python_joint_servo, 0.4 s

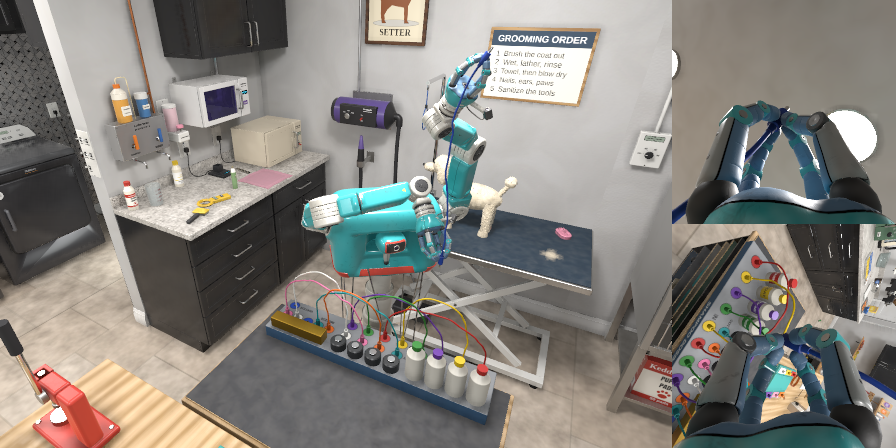R joints 119 27 -65 94 76 -92 127, 447 64 1274, 69 15 -70, 63 -59 50, 14, tips 0 -10 122, 16 0 122, 0 18 122, -10 0 123. L joints 160 31 -121 53 -156 58 -165, 464 96 1811, 56 20 80, -21 97 -9, 5, tips 0 5 122, 15 0 121, 0 -14 122, -5 0 122. Torso joints 468. Base. Camera 1381 -332 1923, -87 9 -48, 11 99 -1
right.servo_j([2.083, 0.474, -1.135, 1.645, 1.320, -1.605, 2.213])
right.gripper.move(0.014)
right.move_thumb(0.000, -0.010, 0.122)
right.move_index(0.016, 0.000, 0.122)
right.move_middle(0.000, 0.018, 0.122)
right.move_ring(-0.010, 0.000, 0.123)
left.servo_j([2.790, 0.534, -2.113, 0.917, -2.726, 1.007, -2.872])
left.gripper.move(0.005)
left.move_thumb(0.000, 0.005, 0.122)
left.move_index(0.015, 0.000, 0.121)
left.move_middle(0.000, -0.014, 0.122)
left.move_ring(-0.005, 0.000, 0.122)
torso.move(0.468)
base.move(0.000, 0.000, 0.000)

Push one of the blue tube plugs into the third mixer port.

right.servo_j([2.076, 0.475, -1.138, 1.656, 1.315, -1.603, 2.221])
right.gripper.move(0.046)
right.move_thumb(0.000, -0.030, 0.122)
right.move_index(0.029, 0.000, 0.123)
right.move_middle(0.000, 0.028, 0.123)
right.move_ring(-0.031, 0.000, 0.123)
left.gripper.move(0.000)
left.move_thumb(0.000, -0.018, 0.103)
left.move_index(-0.017, 0.002, 0.097)
left.move_middle(0.002, 0.017, 0.099)
left.move_ring(0.026, 0.000, 0.093)
